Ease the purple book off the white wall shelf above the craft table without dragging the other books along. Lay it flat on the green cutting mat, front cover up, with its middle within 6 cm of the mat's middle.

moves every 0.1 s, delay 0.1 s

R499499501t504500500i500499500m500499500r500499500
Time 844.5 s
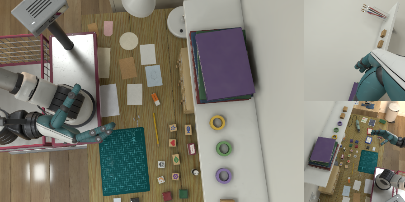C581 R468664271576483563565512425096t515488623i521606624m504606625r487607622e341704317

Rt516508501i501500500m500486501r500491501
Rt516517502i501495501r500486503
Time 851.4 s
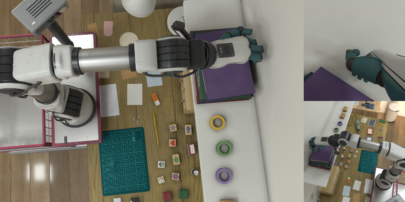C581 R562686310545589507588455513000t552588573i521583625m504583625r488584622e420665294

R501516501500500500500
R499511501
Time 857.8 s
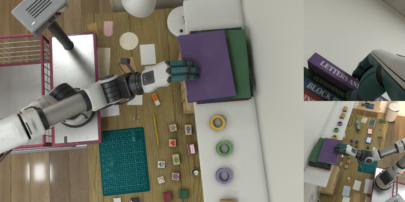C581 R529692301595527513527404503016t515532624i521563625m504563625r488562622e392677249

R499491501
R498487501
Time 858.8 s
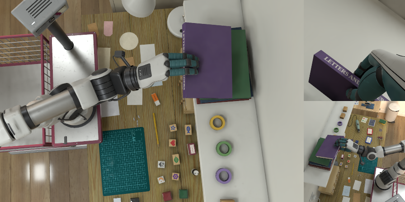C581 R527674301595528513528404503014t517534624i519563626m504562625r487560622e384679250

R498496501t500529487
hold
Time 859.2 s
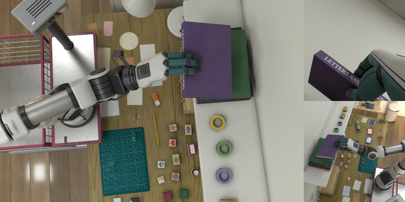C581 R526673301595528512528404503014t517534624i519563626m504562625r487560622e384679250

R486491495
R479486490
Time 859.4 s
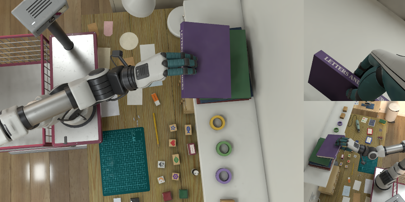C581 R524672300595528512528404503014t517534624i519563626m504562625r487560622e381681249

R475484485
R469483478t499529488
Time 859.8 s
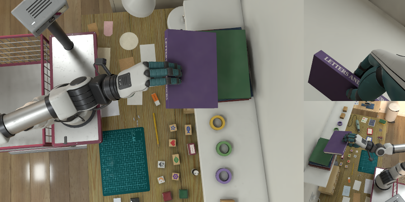C581 R512666290595528513528404503014t516534624i519563626m504562625r487560622e367690246

R464494461499499501500
R467502459499498502500
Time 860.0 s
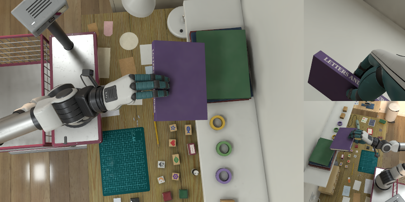C581 R506665283595529513528404504014t516534624i519563626m504562625r487560622e363694245

R470509460499498502500
R473517459500498502500
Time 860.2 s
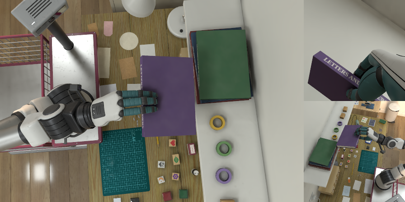C581 R500667274594530515530405505014t516533624i519563626m504562625r487560622e356702241

R475523460500498502500
R478528464499498503500
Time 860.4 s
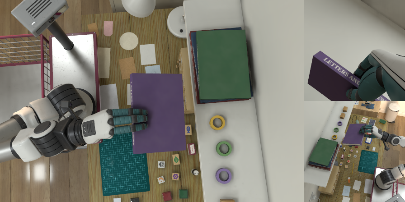C581 R493673263593532516532405506014t516533624i519563626m504562625r487560622e349715234

R479532466499498503500
R481536470499498503500t499529487i501479491
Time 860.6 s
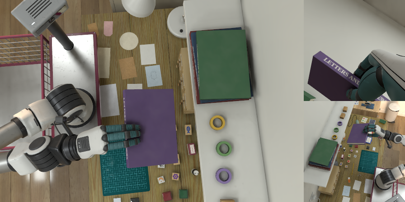C581 R488681255592535518534406507014t516533624i519563626m504562625r487560622e345725231

R483539473499498503500
R484542476499497503500
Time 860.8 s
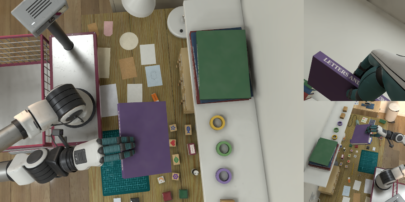C581 R485690248591537519536407508014t516533624i519562626m504562625r487560622e342734228

R486543479499497503500
R486545480499498503500e487537500
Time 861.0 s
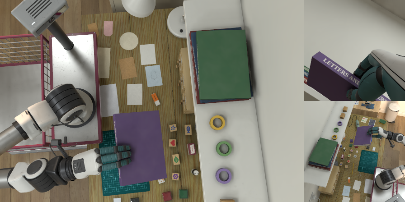C581 R483697245590539521537408509014t515533624i519562626m504562625r487560622e341739227

R487547482499498504500e485531507
R488546485500498503500e484519515
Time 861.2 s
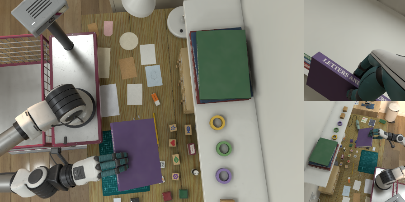C581 R480711239588542522540409511014t515533624i519562625m504562625r487560622e336752227

R488547485500498503500e483509521
R488545485499498503500e485504521
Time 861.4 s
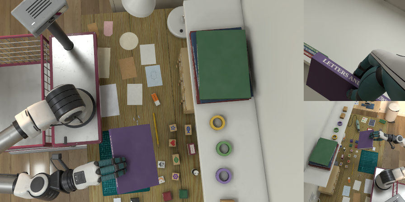C581 R478719237587543523541410511014t515533624i519562625m504562625r487561622e335754229

R489547485499498503500e488503517
R490548486499498503500e491503514
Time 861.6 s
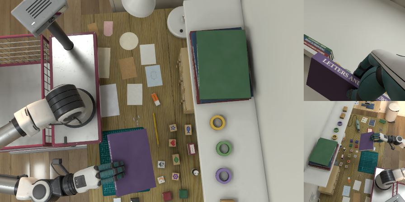C581 R476730233586545524543411512014t515533624i519562625m504562625r487561622e331755233

R490547488e493502511
R490549489499499502500e494503509
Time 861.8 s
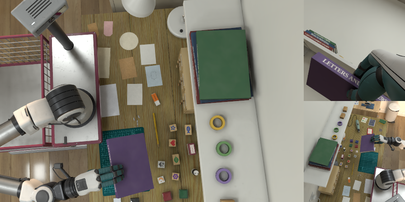C581 R474741230585546525544411513014t515533624i519562625m504562625r487561622e329757236

R491549491499498503500e496503506
R491550494e498503504
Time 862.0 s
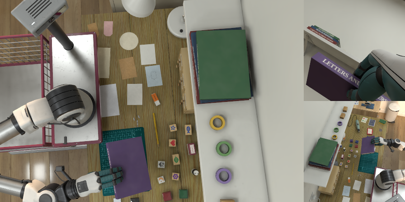C581 R472756227584548526546412515014t515533624i519562625m504562625r487561622e327759239

R492550497e498503503
R493550500e499503500
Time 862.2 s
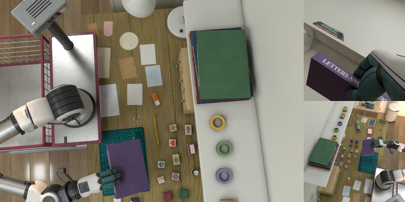C581 R470764226583548527546412515014t515533624i519562625m504562625r487561622e327759239

R493551501499499502500e501503498
R493551503e502503495
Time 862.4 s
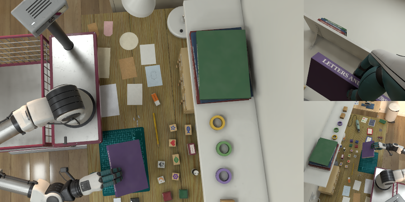C581 R469779226583549527547413515014t515533624i519562625m504562625r487561622e327762239

R494551503500500501500e504503492
R495550502e507503488
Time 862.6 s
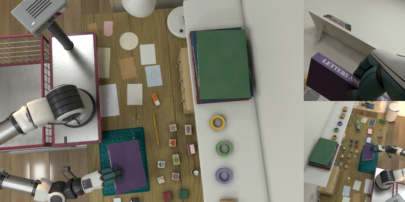C581 R468788227583549527547413515014t515533624i519562625m504562625r487561622e327762239

R495549501e509502485
R496546501e511502482
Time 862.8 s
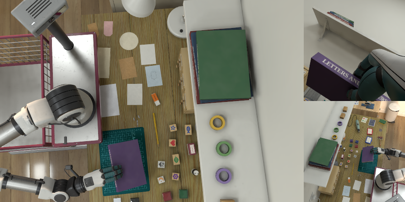C581 R467799227583549527547413515014t515533624i519562625m504562625r487561622e328764236

R496541501e513502481
R497535501e513501481
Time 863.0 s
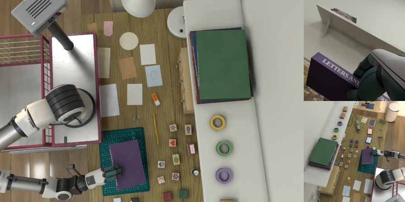C581 R466812227583549527547413515014t515533624i519562625m504562625r487561622e332765231

R498530500e513501482
R498524501e512501484
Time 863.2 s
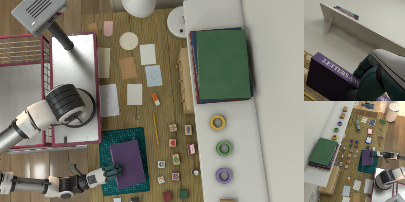C581 R466818227583550527547413515014t515533624i519562625m504562625r487561622e333766229

R499518501e510500487
R499511501e508500490
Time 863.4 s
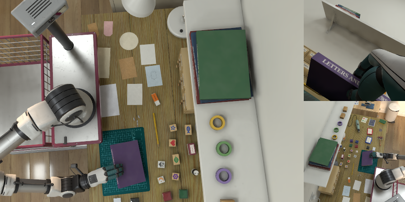C581 R466823227583550527547413515014t515533624i519562625m504562625r487561622e336766225

R499506500e505499493
R499501500
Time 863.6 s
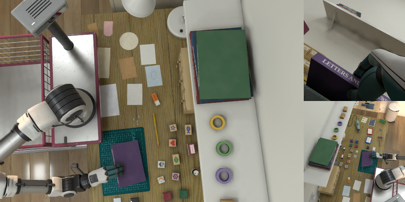C581 R466826227582550527548413515014t515533624i519562625m504562625r487561622e338766223

Rt499529488i501480492m500493497r500494498
R499498501
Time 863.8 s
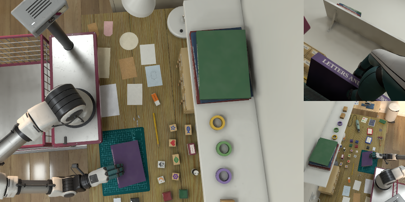C581 R466826227582550527548413515014t515533624i520562625m504562625r487561622e338766222

hold
R499498501500500500500t500523492i499487495m500495498r501495498
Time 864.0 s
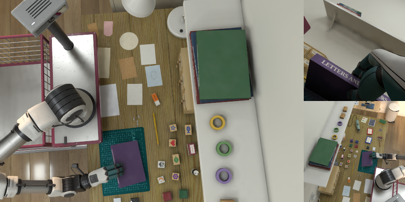C581 R466826227582550527548413515014t514532624i522561625m504562625r486561622e338766222

R499500501499500501500t500508498i499496499m500498499r500498499
R499501501499500502500t500499500i499502500m500501500r500501500
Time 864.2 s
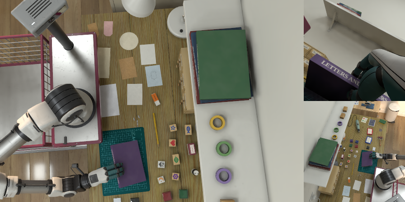C581 R466827227582551527549414516015t514531624i522562625m503562625r487561622e338766222

R498503500499500503500t500498500i499504500m500504500r500504500
R497506500498500504500t500496499i500505500m500506500r500505500
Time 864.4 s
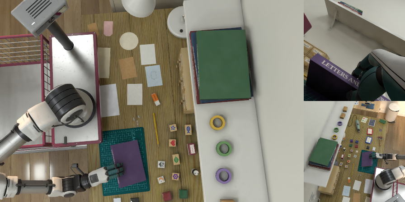C581 R466828227581553526551415516019t514529625i521563625m503563625r486562622e338765222

R498507501498500505500t501492499i500509500m500508500r500510500
R498506501498500506500t501493499i500506500r501508500
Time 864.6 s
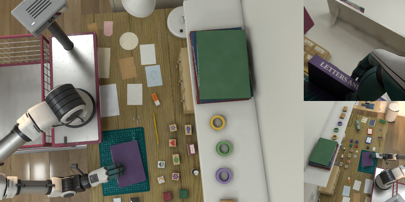C581 R465830227579556525554417517030t514523624i522568626m503568625r486567622e339764222

R497506500498500505500
R497506500499500505500t501499500
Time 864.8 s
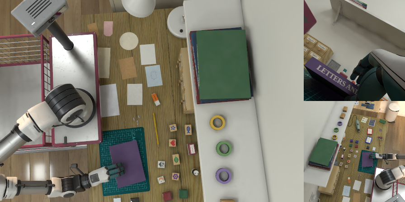C581 R465832227576560525557420519038t515518624i521571626m503571625r487572622e339762221

R498505500499500504500t501501500
R498503500499500503500t500503500
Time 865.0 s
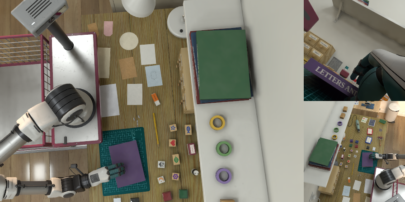C581 R464833227574562524559422519039t515517624i521571626m503571625r487572622e340761221

R495501499499500502500t500504500e502492499
R491500498t500504500e501490501
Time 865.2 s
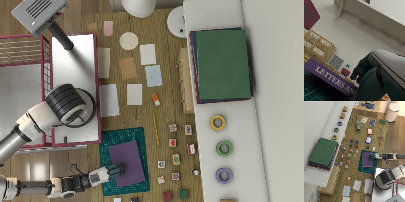C581 R464834226573564524561423519037t515519624i521571626m503571625r487572622e340760221

R490499498t500504500
R491498498t500504500
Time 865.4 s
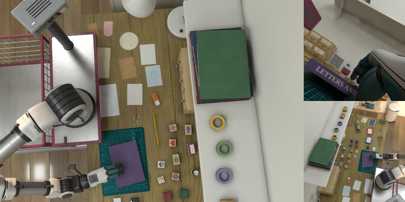C581 R462834226573564524561423520036t516520624i521571626m503571625r487572622e340758221

R491498498t500504500
R491498498t499504500
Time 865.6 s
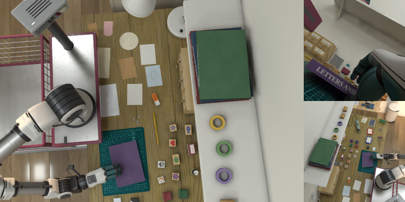C581 R460834225573564524561423520035t516521625i521571626m503571625r487572622e339757222

R492498499
R493499499t499504499
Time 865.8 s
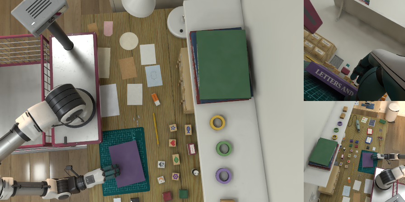C581 R459834225573564524561423520034t515522625i521571626m503571625r487572622e339757222

R492499498t500499500
R491499498
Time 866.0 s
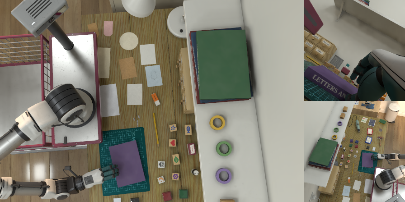C581 R457834224573564524561423520032t515524624i521571626m503571625r487572622e339756223

hold
R498498500
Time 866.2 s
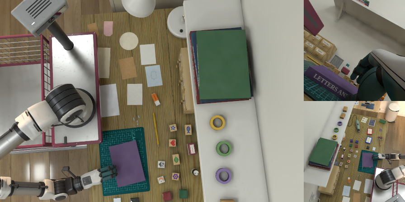C581 R455834224573564524561423520033t515523624i521571626m503571625r487572622e338755224

hold
hold
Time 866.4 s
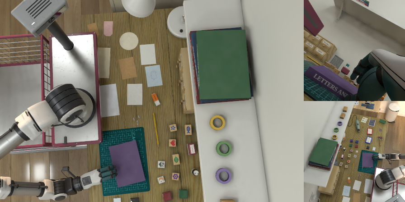C581 R455834224573564524561423520034t515523625i521571626m503571625r487572622e338755224

R499499501
hold
R498493500500500501500t500488500i500512500m501512501r500511500
R497482499t500476500i500524500m501522501r500519500e502479504
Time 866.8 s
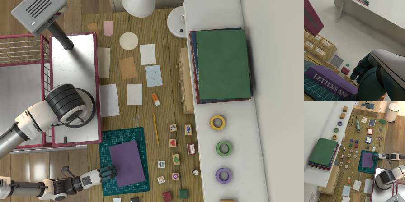C581 R455834224573564524561423520034t515522625i521572626m503572625r487573622e338754224

R496470498499500503500t501470499i500531499m500530500r500531500e504464508
R496460496498500506500i500522498m500523499e502455516
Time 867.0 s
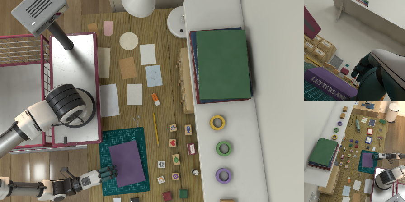C581 R455829223572565524562424520068t515506625i521589626m504588626r487587622e339746226

R497454494496500509500t500487498m500513499e504447522
R498454493495500513500r500504499e516434522
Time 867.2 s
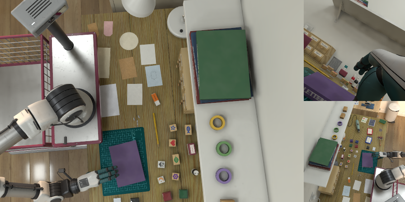C581 R454823222569568523565427521095t515493624i521604625m504602626r487603623e339741228

R500458493496500514500e526431519
R501468495496500512500e528443517
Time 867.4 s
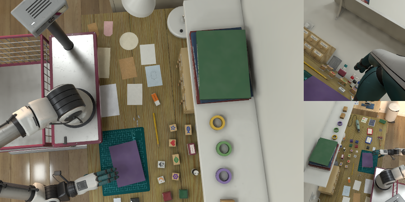C581 R453811220560578520574437524096t515488623i521602625m504606625r487606622e345718235

R501477496497500510500e524457514
R501483498497500507500e520470511
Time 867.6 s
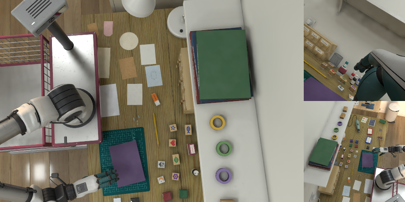C581 R453805219552583517579445526096t515487623i521602625m504606625r487607622e351708239

R500489499498500504500
hold
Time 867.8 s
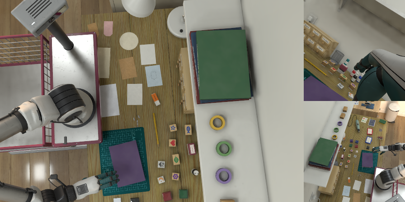C581 R453802218548586516582449527096t515487623i521602625m504606625r487607622e354704241

R499498500
R499499501500500500500
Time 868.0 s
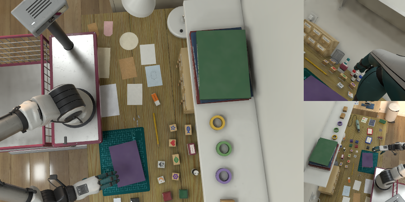C581 R453802218547587516582450527096t515487623i521602625m504606625r487607622e354703241

hold
hold
